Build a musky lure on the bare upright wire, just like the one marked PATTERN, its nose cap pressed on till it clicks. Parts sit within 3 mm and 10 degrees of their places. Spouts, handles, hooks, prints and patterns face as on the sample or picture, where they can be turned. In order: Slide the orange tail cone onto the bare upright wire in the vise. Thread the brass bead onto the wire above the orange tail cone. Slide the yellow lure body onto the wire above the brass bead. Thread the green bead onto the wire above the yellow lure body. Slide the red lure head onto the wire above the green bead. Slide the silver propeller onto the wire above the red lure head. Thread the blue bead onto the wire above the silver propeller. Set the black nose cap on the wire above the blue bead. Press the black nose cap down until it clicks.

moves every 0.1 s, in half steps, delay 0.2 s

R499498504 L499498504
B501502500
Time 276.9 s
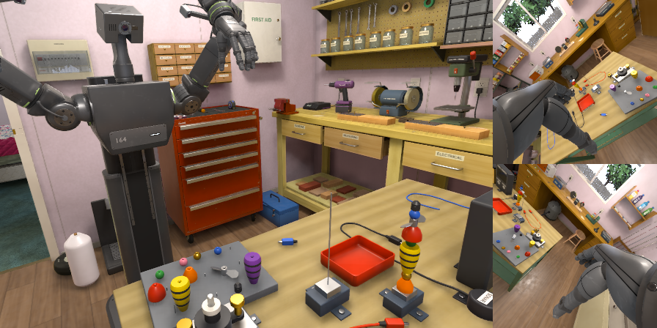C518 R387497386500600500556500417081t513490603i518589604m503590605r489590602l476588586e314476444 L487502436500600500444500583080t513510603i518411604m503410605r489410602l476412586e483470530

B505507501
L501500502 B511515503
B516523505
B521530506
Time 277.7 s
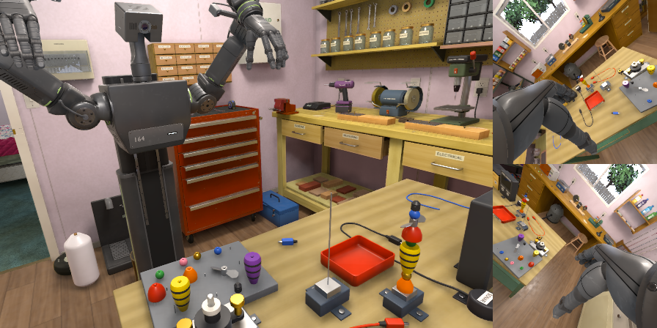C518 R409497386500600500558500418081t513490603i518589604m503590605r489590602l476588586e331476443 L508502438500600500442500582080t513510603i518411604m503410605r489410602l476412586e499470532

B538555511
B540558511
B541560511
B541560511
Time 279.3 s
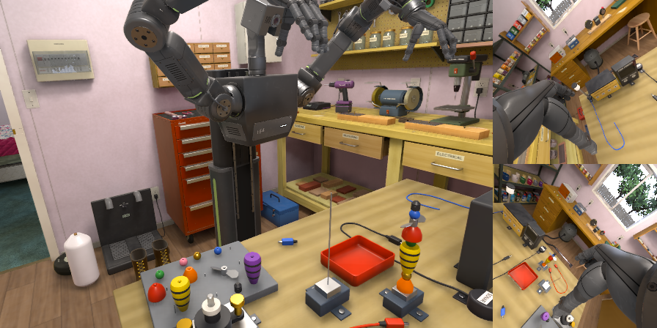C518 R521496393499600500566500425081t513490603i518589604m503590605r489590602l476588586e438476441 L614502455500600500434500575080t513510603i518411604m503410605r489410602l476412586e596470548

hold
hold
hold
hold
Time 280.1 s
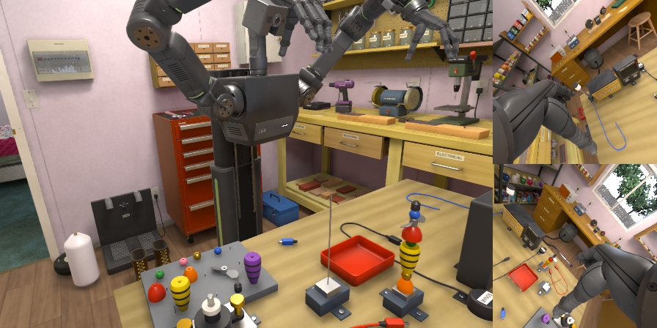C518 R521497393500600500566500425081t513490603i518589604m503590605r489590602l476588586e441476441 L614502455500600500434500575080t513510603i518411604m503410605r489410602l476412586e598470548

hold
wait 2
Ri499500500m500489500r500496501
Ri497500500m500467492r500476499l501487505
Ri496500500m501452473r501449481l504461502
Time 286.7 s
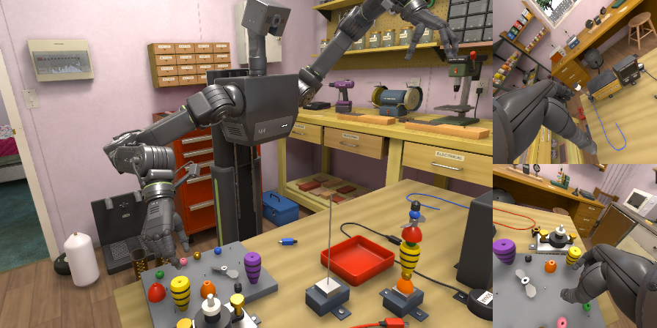C518 R460588375532595496487501401025t513513604i513565605m505536562r492534556l482533550e404557461 L614502455500600500434500575080t513510603i518411604m503410605r489410602l476412586e598470548

R530486483501542504500
R530488481501540504500
R525492484501536504500e521446439
R520496487501530504500e519444447
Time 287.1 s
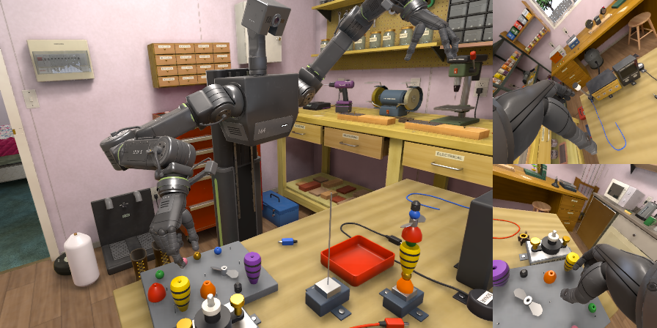C518 R464585372528595490465501406025t513513604i513565605m505536562r492534556l482533550e407552453 L614502455500600500434500575080t513510603i518411604m503410605r489410602l476412586e598470548

R514498494e512454464
R509498496e509464476
R506498500
R504498499
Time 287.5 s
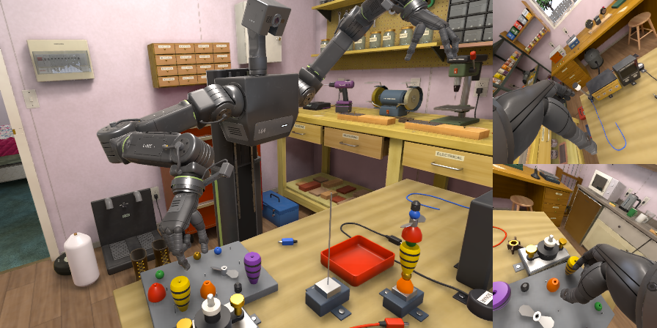C518 R468585369524596486449500414025t513513604i513565605m505536562r492534556l482533550e410544444 L614502455500600500434500575080t513510603i518411604m503410605r489410602l476412586e598470548

hold
hold
hold
hold
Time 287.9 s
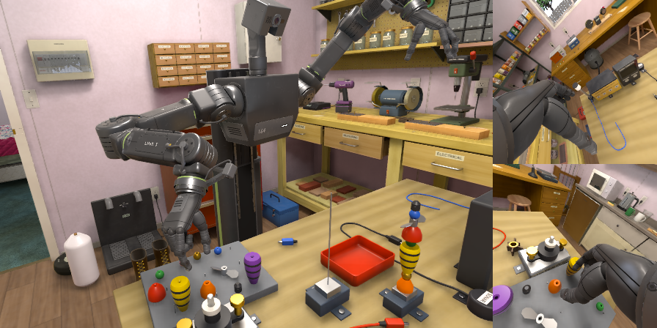C518 R468585368524596486448500414025t513513604i513565605m505536562r492534556l482533550e410542442 L614502455500600500434500575080t513510603i518411604m503410605r489410602l476412586e598470548

hold
hold
R500496506
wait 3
R501500502
R504514499
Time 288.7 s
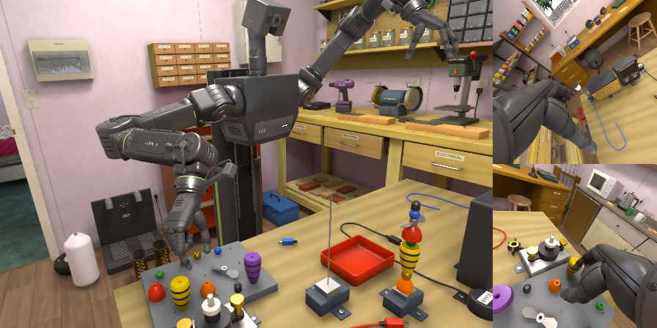C518 R469585369524596486448500414025t513513604i513565605m505536562r492534556l482533550e410542443 L614502455500600500434500575080t513510603i518411604m503410605r489410602l476412586e598470548

R509530496
R514544494
R517552490498500501500
R515554492
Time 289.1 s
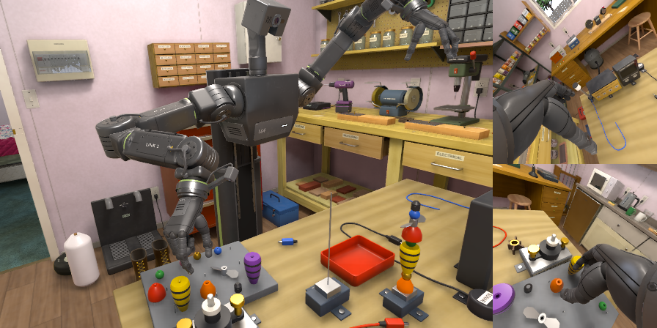C518 R469588368524596486448500414025t513513604i513565605m505536562r492534556l482533550e411541442 L614502455500600500434500575080t513510603i518411604m503410605r489410602l476412586e598470548

R512552493
R507542498
R502532501
R501520502
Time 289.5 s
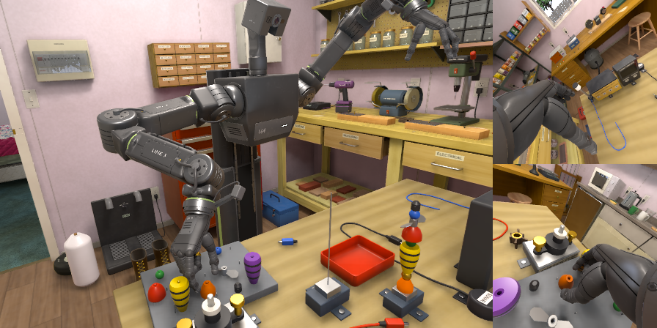C518 R472596366523596485448499414025t513513604i513565605m505536562r492534556l482533550e413536437 L614502455500600500434500575080t513510603i518411604m503410605r489410602l476412586e598470548

hold
hold
hold
R499498502
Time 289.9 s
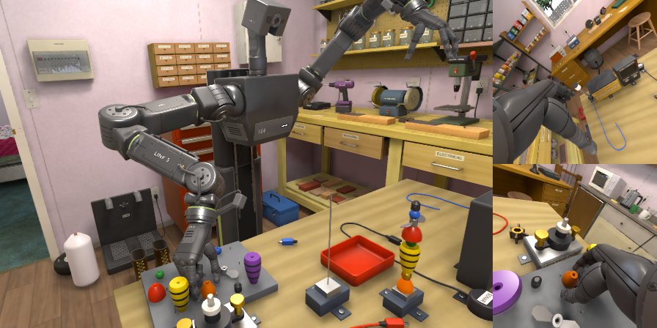C518 R472600366523596485448499414025t513513604i513565605m505536562r492534556l482533550e415534435 L614502455500600500434500575080t513510603i518411604m503410605r489410602l476412586e598470548

hold
hold
hold
Rt500505500i500495500
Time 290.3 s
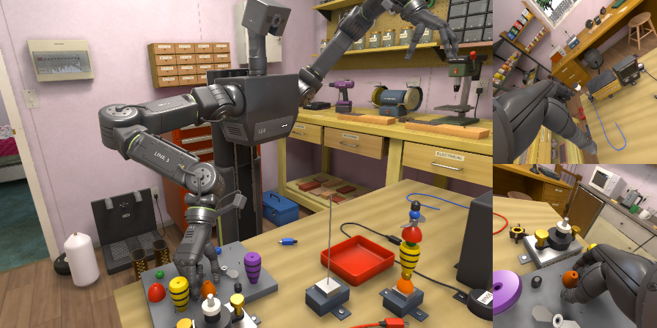C518 R472600366523596485448499414025t513513604i513565605m505536562r492534556l482533550e415534435 L614502455500600500434500575080t513510603i518411604m503410605r489410602l476412586e598470548

hold
Rt500505500i500495500
Rt500504500i500495500
Rt500504500i500495500
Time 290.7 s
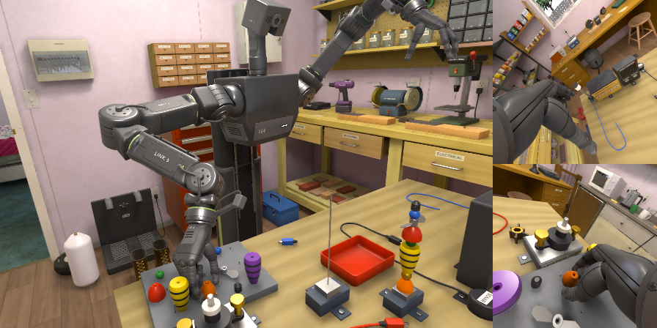C518 R472600366523596485448499414020t513517605i513561606m505536562r492534556l482533550e415534435 L614502455500600500434500575080t513510603i518411604m503410605r489410602l476412586e598470548

Rt500504500i500494500
Rt500504500i500496500
Rt500504499i500495499
Rt501508498i501491497m500500498r500500498l500500498
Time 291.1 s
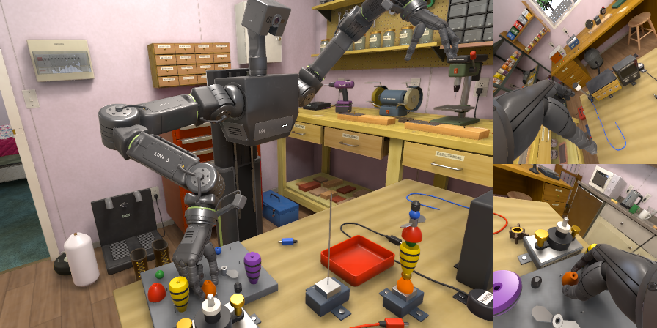C518 R472600366523596485448499414015t513519605i513557606m505536562r492534556l482533550e415534435 L614502455500600500434500575080t513510603i518411604m503410605r489410602l476412586e598470548

Rt501512497i502487496m500500497l501500498
R501486502i502489497r500500497
R501466502t501513497i501489497m500500497l501500498
R516438502500496500500m500500497r500500498
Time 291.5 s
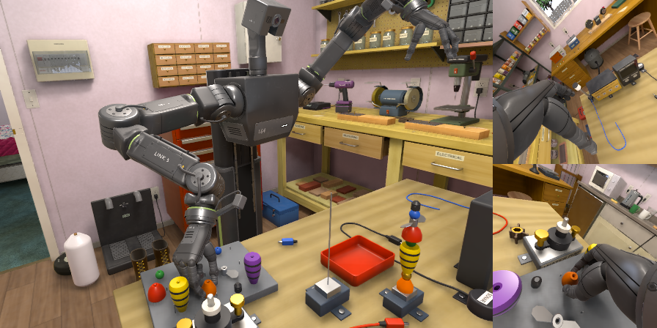C518 R472600366523596485448499414013t513520604i513556605m505537560r492533554l482533549e415534435 L614502455500600500434500575080t513510603i518411604m503410605r489410602l476412586e598470548

R539414501500484500500r500500498l500500498
R565396497500472500500
R580388495500462500500m500500497r500500498l500500498
R587388495500456500500
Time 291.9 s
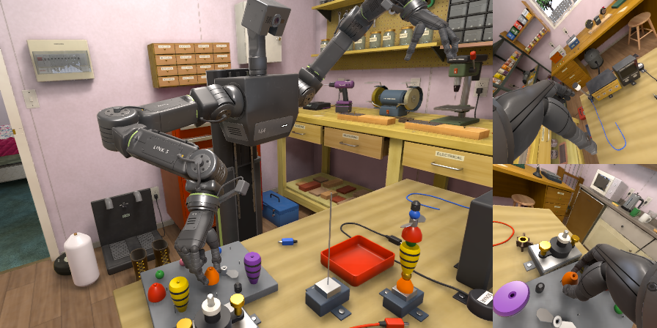C518 R475591366524596486452499412013t512520604i512556605m505537557r492533552l482533547e415535436 L614502455500600500434500575080t513510603i518411604m503410605r489410602l476412586e598470548

R587392495500454500500r500500498l500501498
R584394497498452499500m500501498r500501498
R584396497498452499500
R584396497499452498500e540434476
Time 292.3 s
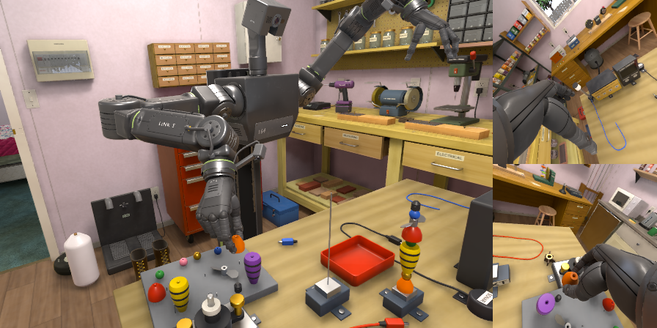C518 R489574365526596492473500404013t512520604i512556605m505537554r492533550l482533545e418528432 L614502455500600500434500575080t513510603i518411604m503410605r489410602l476412586e598470548

R588392496501452498500r500501499l500501499e546430476
R593394495500454500500e557426474
R597400496500460500500
R601418497498470499500
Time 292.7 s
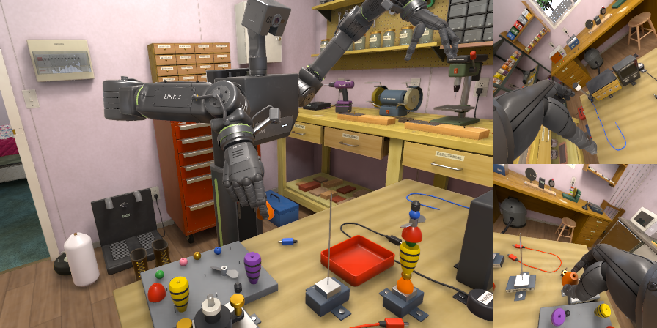C518 R502558364527596499499500400014t512520604i512556605m505538553r492535548l482534544e424517429 L614502455500600500434500575080t513510603i518411604m503410605r489410602l476412586e598470548

R599442496499482498500r499501499
R592472497
R580494497
R561510498
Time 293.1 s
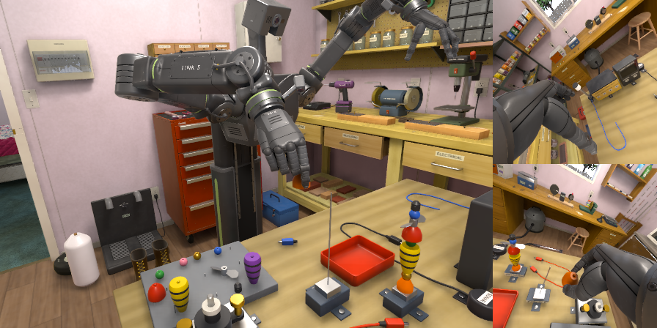C518 R517546363527596503515499401014t512520604i512556605m505538553r492535547l482535543e435505425 L614502455500600500434500575080t513510603i518411604m503410605r489410602l476412586e598470548

R535514501
R516512502
hold
hold
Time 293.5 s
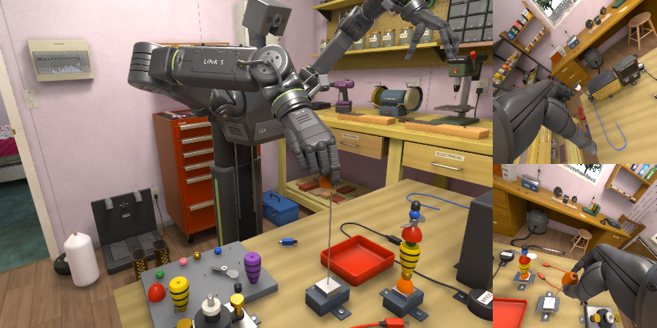C518 R527547363527596504515499401014t512520604i512556605m505538553r491536547l482535543e444501422 L614502455500600500434500575080t513510603i518411604m503410605r489410602l476412586e598470548

hold
hold
R502498501
R502500499
R502504499
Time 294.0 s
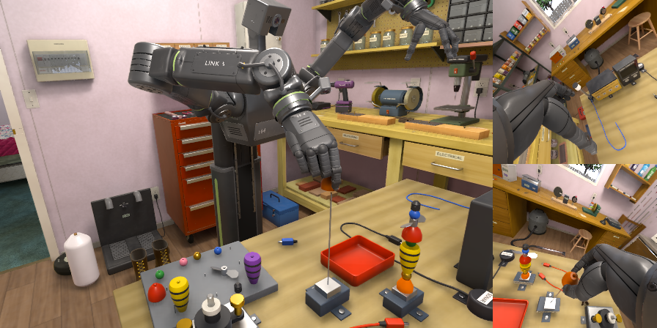C518 R527548363528596503515499401014t512520604i512556605m505538553r491536547l482535543e445501422 L614502455500600500434500575080t513510603i518411604m503410605r489410602l476412586e598470548

R502508501
R500514500
R499522502
R499536502
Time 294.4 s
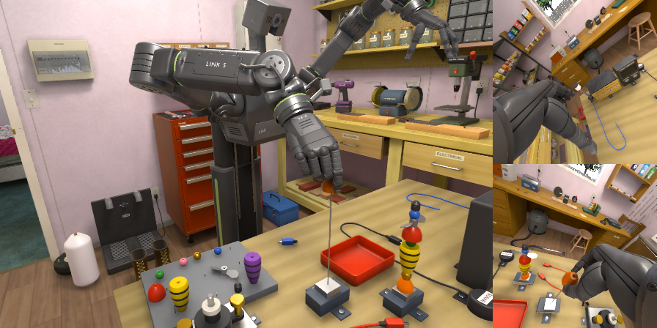C518 R527549362528596503515499401014t512520604i512556605m505538553r491536547l482535543e445501422 L614502455500600500434500575080t513510603i518411604m503410605r489410602l476412586e598470548

R499554502
R499576502
R499594504
R499608504
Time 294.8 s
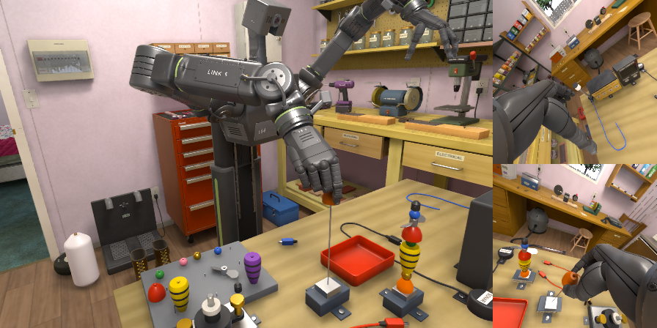C518 R527555362528596503515499401014t512520604i512556605m505538553r491536547l482535543e446502421 L614502455500600500434500575080t513510603i518411604m503410605r489410602l476412586e598470548

R499612504e527520485
R499614504e540512484
R499612504e550508483
R499608504e552510484
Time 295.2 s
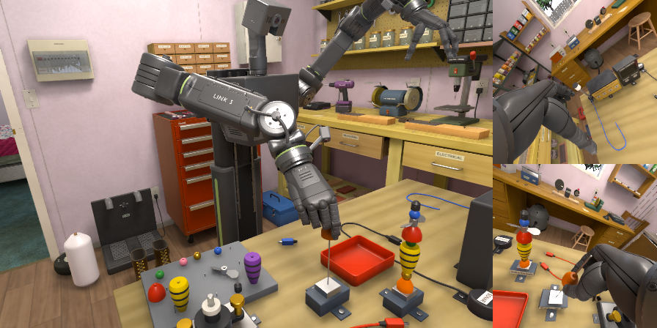C518 R527572362528596504515499401014t512520604i512556605m505538553r491536547l482535543e447506419 L614502455500600500434500575080t513510603i518411604m503410605r489410602l476412586e598470548

R499600504e552516484
R499578504e543514487
R499554504e534510491
R499528504e521508493
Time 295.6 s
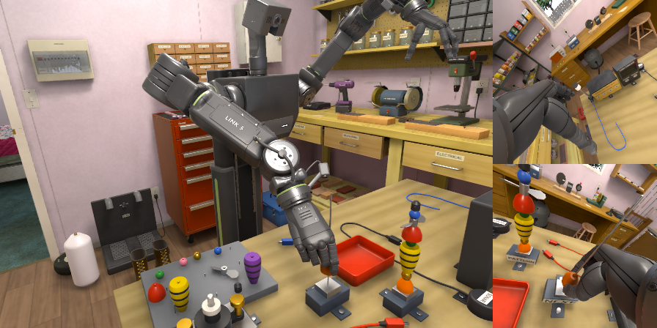C518 R527589362528596504515499401014t512520604i512556605m505538553r491536547l482535543e455508417 L614502455500600500434500575080t513510603i518411604m503410605r489410602l476412586e598470548

R499514504
hold
hold
hold
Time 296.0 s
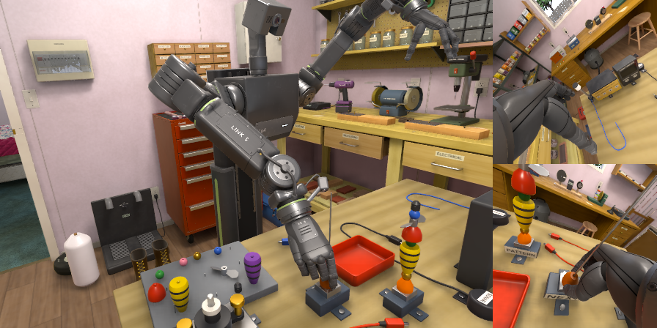C518 R527595362528596504515499401013t512521604i512556605m505538553r491536547l482535543e458509416 L614502455500600500434500575080t513510603i518411604m503410605r489410602l476412586e598470548

Rt501510498i502491498
Rt500503499i500497499
Rt500499500i500501500
Rt500499500i500501500
Rt500498500i500502500
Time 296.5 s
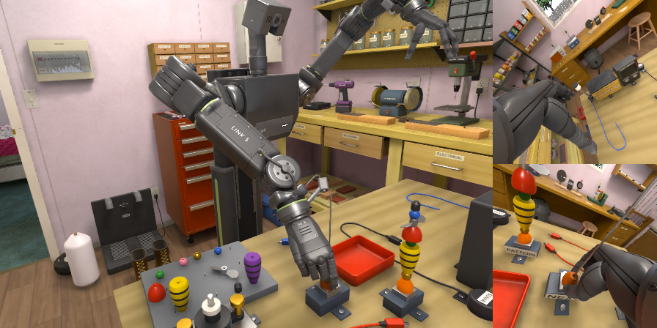C518 R527595362528596503515499401014t512520604i513556605m505538553r491536547l482535543e458509416 L614502455500600500434500575080t513510603i518411604m503410605r489410602l476412586e598470548

Rt500498500i500502500
Rt500494500i500506500m500500501r500500501l500500501
Rt500496500m500499505r501498503l500499503
Rm500500505r500499505
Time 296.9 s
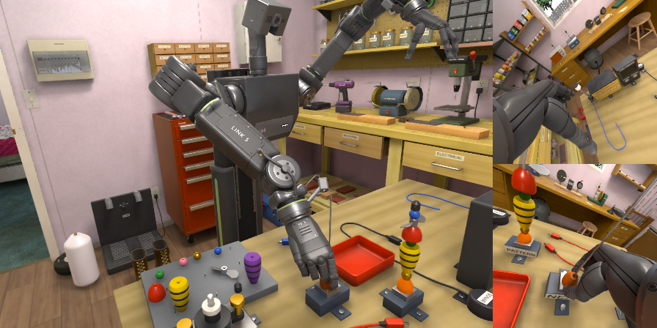C518 R527595362528596503515499401017t512518604i512559605m505538553r491536547l482535543e458509416 L614502455500600500434500575080t513510603i518411604m503410605r489410602l476412586e598470548

Rm500500505r500499503l501498503
R498496501m500500505r500500502l501499503
R485488500r500500502
R467478499l500499502
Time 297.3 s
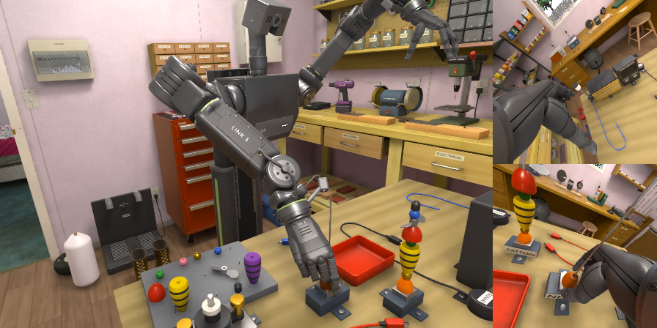C518 R527595362528596503515499401024t512514604i512564605m505537558r491534551l482534546e458509416 L614502455500600500434500575080t513510603i518411604m503410605r489410602l476412586e598470548

R440466506500498500500r500500502l500500502
R418456517500494500500r500500502
R399448534501490498500
R389446548501486498500
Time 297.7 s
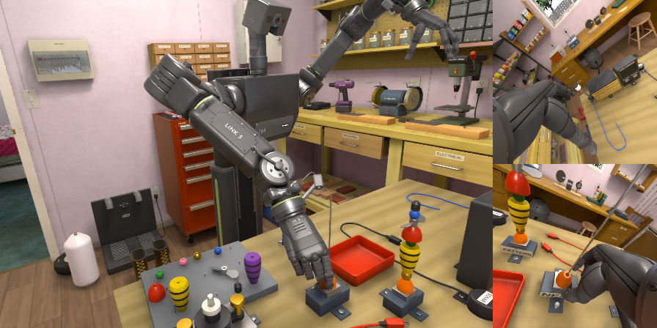C518 R523592361528596503515499401024t512514604i513564605m505537562r492534553l482532549e454508417 L614502455500600500434500575080t513510603i518411604m503410605r489410602l476412586e598470548

R384450557502482499500r500500501e359504573
R387458564503478497500e373498581
R387470568505474497500e406466582
R383478571505474495500e442428581
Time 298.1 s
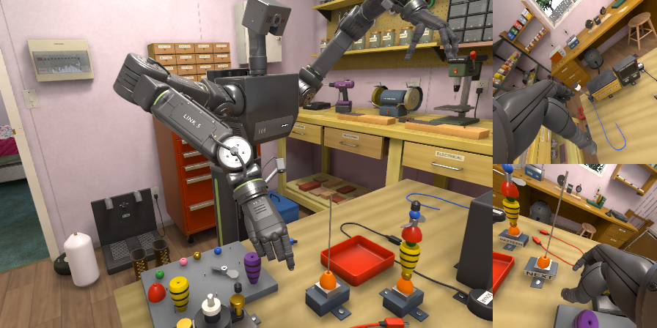C518 R506584367528596505521499402024t512514604i513564605m505537562r492534555l482533550e433507425 L614502455500600500434500575080t513510603i518411604m503410605r489410602l476412586e598470548

R373488568503476497500e443436586
R363498566501478496500
R364512564501480496500
R371528566501480496500
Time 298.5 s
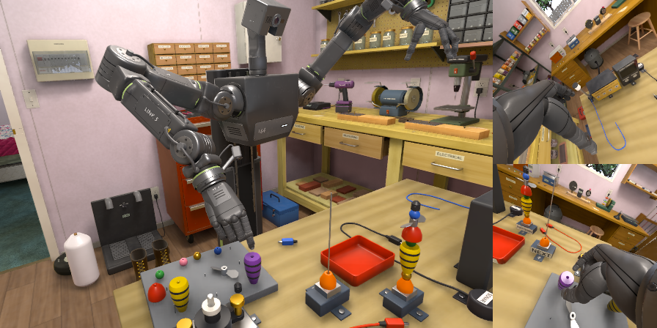C518 R489580377529595511535500406024t512514604i513564605m505537562r492534555l482533550e421499438 L614502455500600500434500575080t513510603i518411604m503410605r489410602l476412586e598470548

R387542562503482497500
R403552556502486499500
R430552541502490499500
R457546527
